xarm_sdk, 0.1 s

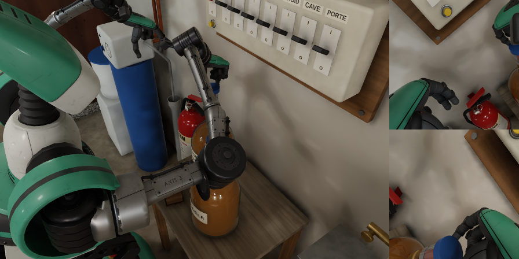R 567 72 407, 4 -10 -99, 92 38 0, 27, tips 15 18 124, 15 75 125, 6 45 63, -10 42 56, -22 42 51. L 450 267 489, -1 0 -100, -100 -1 1, 60, tips 15 -9 124, 24 -84 125, 6 -85 125, -10 -40 66, -21 -39 59. Base. Camera 125 -577 935, 36 65 -67, 85 -53 -5
right.set_servo_cartesian([567.1, 71.8, 407.5, 179.9, 6.0, 112.4])
right.set_gripper_position(235)
right.move_thumb(15.5, 18.4, 124.1)
right.move_index(15.3, 75.3, 125.0)
right.move_middle(6.1, 44.5, 62.9)
right.move_ring(-10.1, 42.1, 56.2)
right.move_little(-21.6, 41.5, 51.4)
left.set_servo_cartesian([449.7, 267.0, 488.7, 179.7, 0.1, -89.6])
left.set_gripper_position(534)
left.move_thumb(14.9, -9.2, 124.2)
left.move_index(24.1, -84.3, 125.1)
left.move_middle(6.0, -84.9, 125.4)
left.move_ring(-10.1, -40.4, 66.0)
left.move_little(-21.4, -39.0, 59.3)
base.move(0.0, 0.0, 0.0)

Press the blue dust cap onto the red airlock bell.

right.set_servo_cartesian([567.3, 71.9, 392.1, 180.4, 5.8, 112.5])
right.set_gripper_position(99)
right.move_thumb(17.4, 44.7, 117.1)
right.move_index(18.6, 47.6, 117.1)
right.move_middle(6.1, 44.6, 62.8)
right.move_ring(-10.2, 42.3, 55.8)
right.move_little(-21.2, 41.5, 51.4)
left.set_servo_cartesian([449.7, 267.2, 488.6, 179.7, 0.1, -89.6])
left.set_gripper_position(536)
left.move_thumb(14.9, -9.5, 124.2)
left.move_index(24.0, -83.7, 125.1)
left.move_middle(6.1, -84.8, 125.0)
left.move_ring(-10.1, -40.4, 66.1)
left.move_little(-20.6, -39.4, 58.9)
base.move(0.1, -0.1, 0.0)
